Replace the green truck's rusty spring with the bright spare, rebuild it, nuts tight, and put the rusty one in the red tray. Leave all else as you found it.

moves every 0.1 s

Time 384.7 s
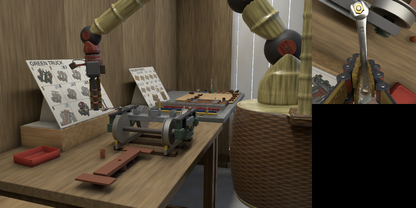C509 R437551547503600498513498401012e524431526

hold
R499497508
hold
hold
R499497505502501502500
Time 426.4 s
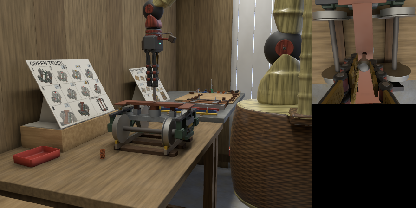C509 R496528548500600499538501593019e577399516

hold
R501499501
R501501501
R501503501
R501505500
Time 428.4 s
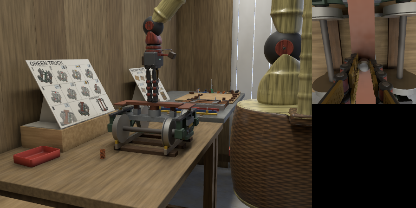C509 R496543548500600499538501593019e569403519

hold
hold
R501499500500500500516
hold
hold
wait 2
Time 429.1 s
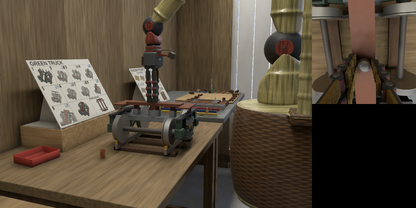C509 R496543548500600499538501593031e569404519

hold
hold
hold
R502487500
R501477498500500500496
R499473488
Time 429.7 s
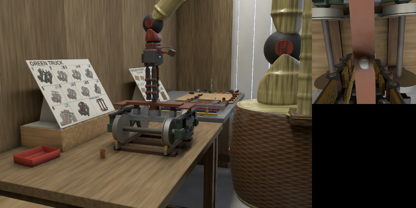C509 R496539547500600499538501593035e571402518

R496478475
R488483458500500500506
R480487447
R471494443
R463500445
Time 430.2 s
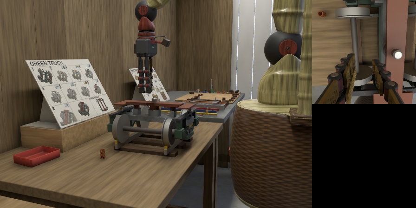C509 R488531527500600501538499593031e571400510

R456510453
R451518462
R449528472499500501500
R449536480
R455546487
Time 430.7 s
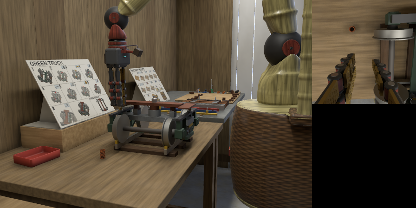C509 R463542508501600501538499593031e548411505

R462553492
R472558496
R481559499
R491551501
R497538502
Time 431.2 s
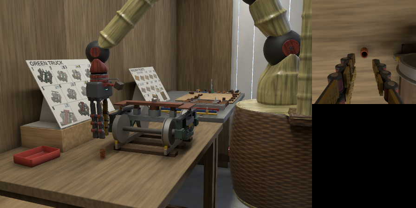C509 R450570506502600500538499593031e528430505

R499519502
hold
R501499501
hold
hold
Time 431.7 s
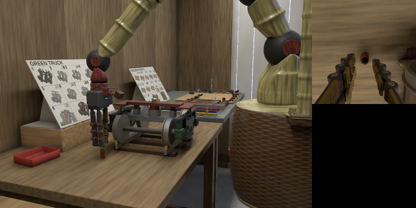C509 R449576506500600500538500593031e526433505

hold
R501508501
R501517501
R502521501
R501516501
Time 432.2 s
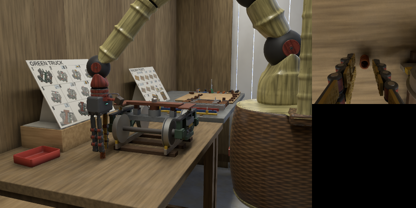C509 R449582506500600500538500593031e524437505

R501508501
hold
hold
R502498500500500500481
hold
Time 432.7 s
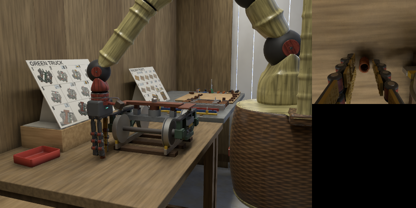C509 R449584506500600500538500593031e523439505

hold
hold
hold
hold
hold
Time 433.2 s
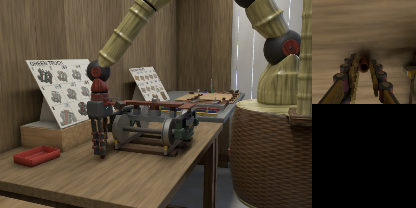C509 R449584506500600500538500593018e523439505

hold
hold
R501498501500500500492
hold
hold
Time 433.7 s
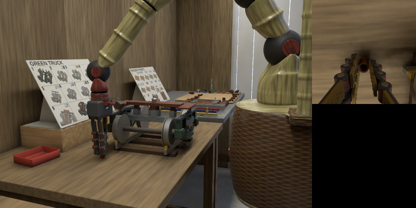C509 R449584506500600500538500593017e523439505

R501497500
R501492500
R501486500
R501481501
R502480501
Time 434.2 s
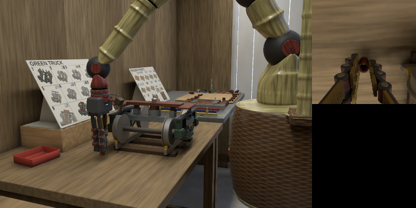C509 R449580506500600500538500593017e524436505

R501486501
R502494500
hold
hold
hold
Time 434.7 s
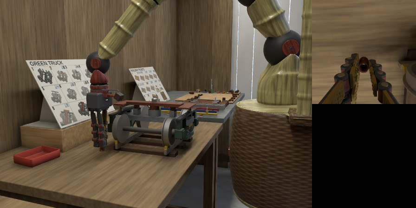C509 R449577506500600500538500593017e525434505

R486497500500497501500
R468496500500494501500
R449494499500490501500
R439492498500488501500
R434489498500487502500
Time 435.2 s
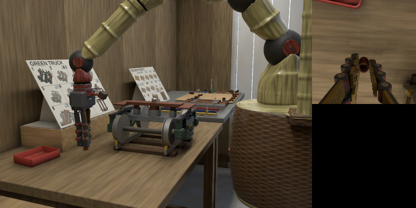C509 R431576506500600500526500597017e517444505

R435488498500487503500
R441489498500488503500
R448490498500490503500
R454493499500491503500
R460494499500492503500
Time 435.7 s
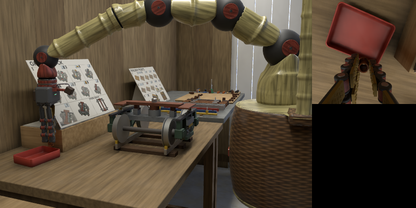C509 R401572505498600500507500600017e503466504

R470496500500494502500
R485497500
R498498500500499501500
hold
hold
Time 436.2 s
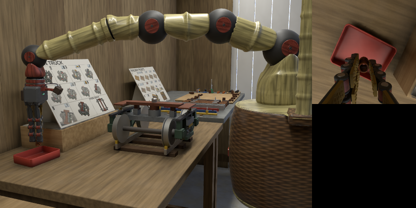C509 R393571504497600500501500600017e499477504

hold
hold
R503499501
R504498501
hold
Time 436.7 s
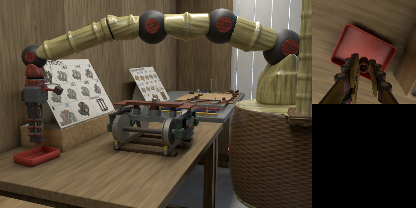C509 R393571504497600500501500600017e499477504

hold
hold
R503509501
R503520501
R503526501
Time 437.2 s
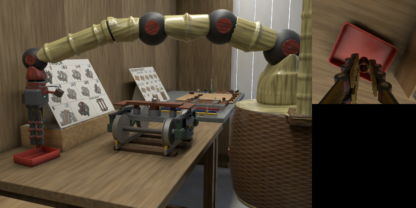C509 R393575505497600500501500600017e498480504

R502522500
R503515500
R504509500
R503503500
hold
